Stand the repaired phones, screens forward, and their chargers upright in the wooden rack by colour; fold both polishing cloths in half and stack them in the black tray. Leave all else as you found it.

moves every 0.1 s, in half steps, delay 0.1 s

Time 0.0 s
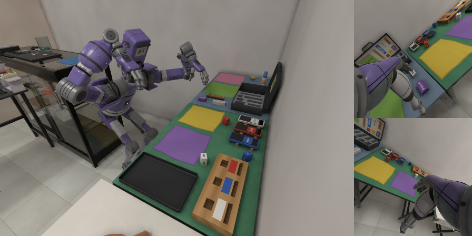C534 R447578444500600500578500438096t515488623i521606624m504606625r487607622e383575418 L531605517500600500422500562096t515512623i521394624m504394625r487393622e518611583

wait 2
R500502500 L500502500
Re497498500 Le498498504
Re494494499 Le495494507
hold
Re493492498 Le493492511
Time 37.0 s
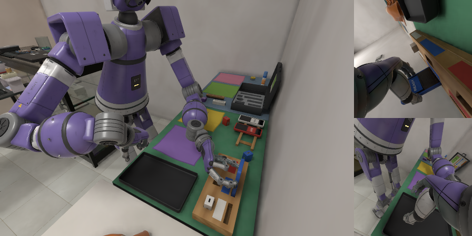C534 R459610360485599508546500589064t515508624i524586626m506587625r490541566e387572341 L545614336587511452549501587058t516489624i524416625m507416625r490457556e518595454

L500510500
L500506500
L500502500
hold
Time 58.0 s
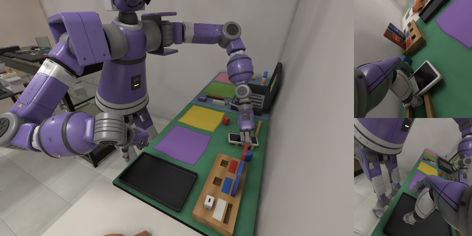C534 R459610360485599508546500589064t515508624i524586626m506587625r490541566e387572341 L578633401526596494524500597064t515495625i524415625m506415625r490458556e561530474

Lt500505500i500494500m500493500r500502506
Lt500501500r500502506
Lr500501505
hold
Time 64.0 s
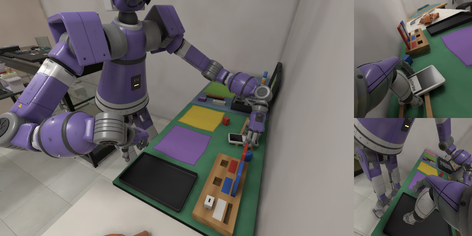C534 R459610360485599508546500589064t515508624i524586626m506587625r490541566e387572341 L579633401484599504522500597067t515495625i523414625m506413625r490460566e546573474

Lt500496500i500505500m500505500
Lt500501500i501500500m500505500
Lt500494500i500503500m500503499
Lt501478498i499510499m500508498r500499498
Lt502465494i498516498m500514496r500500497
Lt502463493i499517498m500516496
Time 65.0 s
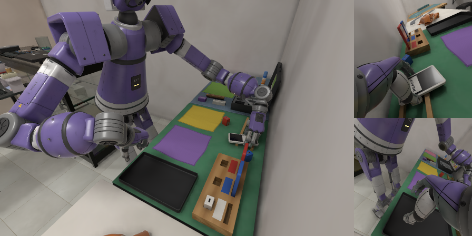C534 R459610360485599508546500589064t515508624i524586626m506587625r490541566e387572341 L579633401484599504522500597058t515491625i524418625m506418625r490460561e546573474

Le519470513
Le524462512
L500500500i498520497r500499498e523462511
Le522462506
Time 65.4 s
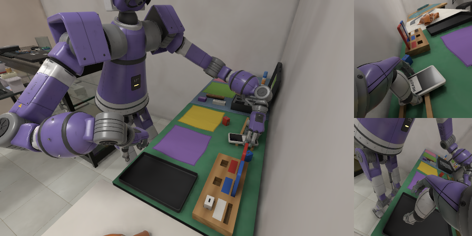C534 R459610360485599508546500589064t515508624i524586626m506587625r490541566e387572341 L579633401484599504523500597058t515491625i524418625m506418625r490459558e549569476

Le520464503
Lr500499499e518462502
Le517464500
Le515464497
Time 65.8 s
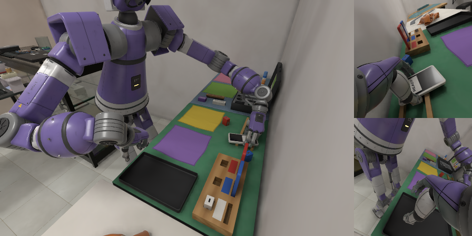C534 R459610360485599508546500589064t515508624i524586626m506587625r490541566e387572341 L579633401484599504522500597058t515491625i524419625m506419625r490458557e553561476

Le515464494
Le514466492
Le513468491
Le512468489
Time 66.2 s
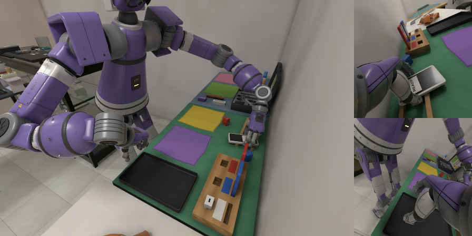C534 R459610360485599508546500589064t515508624i524586626m506587625r490541566e387573341 L579633401484599504522500597058t515491625i524419625m506419625r490457556e557554475

Le511468487
Le509468486
Le508468484
Le508470480
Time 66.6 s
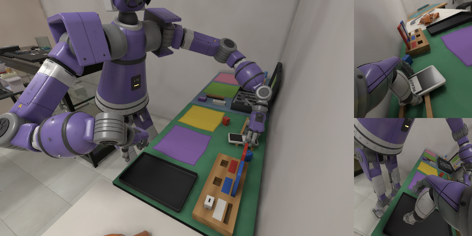C534 R459610360485599508546500589064t515508624i524586626m506587625r490541566e387573341 L579633401484599504522500597058t515491625i524419625m506419625r490457556e559547472

Le508472480
Le505472479
L498496501
L498488501499500498500e503478498
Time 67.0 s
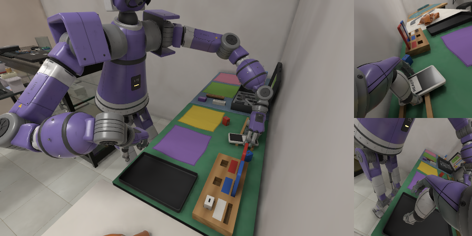C534 R459610360485599508546500589064t515508624i524586626m506587625r490541566e387573341 L579633401484599504522500597058t515491625i524419625m506419625r490457556e560541468

L494478499496498491500e504472519
L490458493490494480500e504458546
L474444482484490467500e501444559
L457434464476486456500e501424539
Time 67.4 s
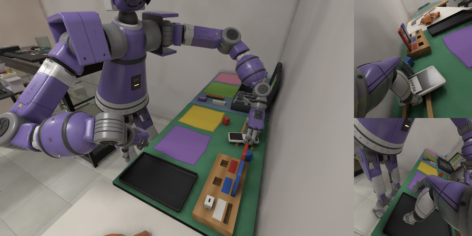C534 R459610360485599508546500589064t515508624i524586626m506587625r490541566e387572341 L579628401491600501520501598058t515491625i524419625m506419625r490457556e561535472

L449432453472486458500e501414504
L453452460477488468500e499442486
L467466465484488472500e500480493
L468478473491488474500e500506497
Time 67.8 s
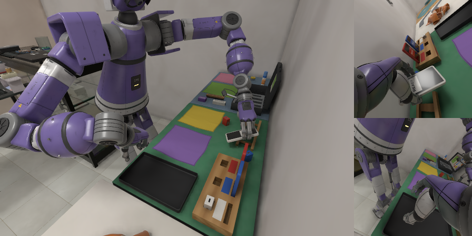C534 R459609360485599508546500589064t515508624i524586626m506587625r490541566e387572341 L571615392520597483513514598058t515491625i524419625m506419625r490457556e561520475

L460470462486488471500e502518489
L445456438481486460500e503538470
L433456425479484454500e503564446
L434456419482482454500e498576422
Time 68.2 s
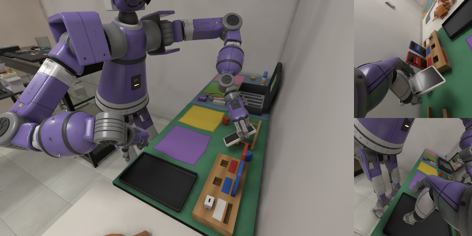C534 R459610360485599508546500589064t515508624i524586626m506587625r490541566e387572341 L563609383543587477507522597058t515491625i524419625m506419625r490457556e562523473

L435458414483482456500
L435464411486484456500t501462492m500518496
L436466405488488457500e462540355
L440470403495490459500e447528358
